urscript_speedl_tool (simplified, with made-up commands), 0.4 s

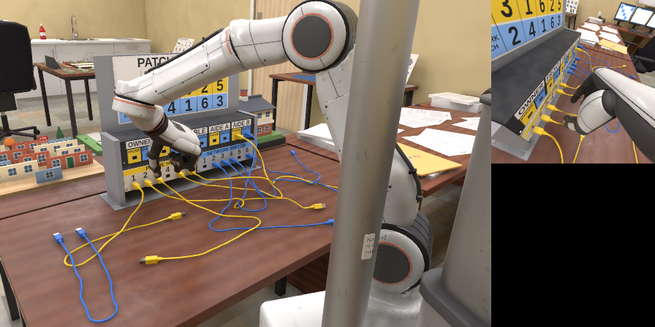R -203 390 967, -26 92 30, 77 1 64, 23, tips 21 36 177, 21 98 178, 9 62 105, -14 57 94, -31 55 84. Base. Camera 508, 1 36 93, 100 -2 0

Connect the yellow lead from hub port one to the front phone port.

speedl(in_tool([0.023, 0.001, -0.053, 0.00, 0.00, 0.00]), a=5)
rq_move(213)
set_thumb([0.000, 0.000, 0.000])
set_index([0.000, 0.000, 0.000])
set_middle([0.000, 0.000, 0.000])
set_ring([0.000, 0.000, 0.000])
set_little([0.000, 0.000, 0.000])
set_base([0.000, 0.000, 0.000])
